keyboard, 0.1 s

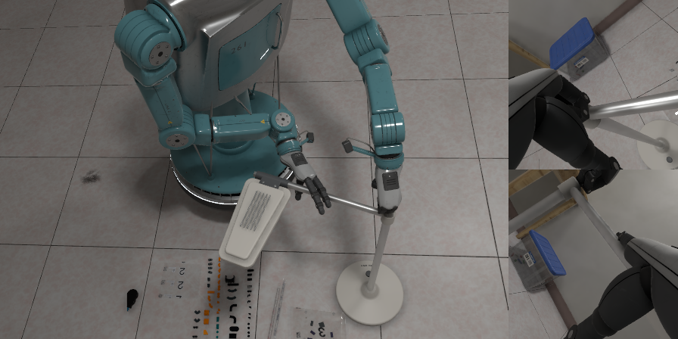R 14 1172 642, 1 78 -63, 40 -58 -71, 96, tips 15 -12 123, 26 147 91, 4 153 101. L 191 1107 587, -2 99 12, -14 -13 98, 38, tips 15 12 123, 20 -41 64, 5 -40 63. Camera 1665, -9 84 54, 99 11 0

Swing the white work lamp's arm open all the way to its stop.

R> a1 f1 s3 index 2 2 -2 middle 0 -1 1 L> z2
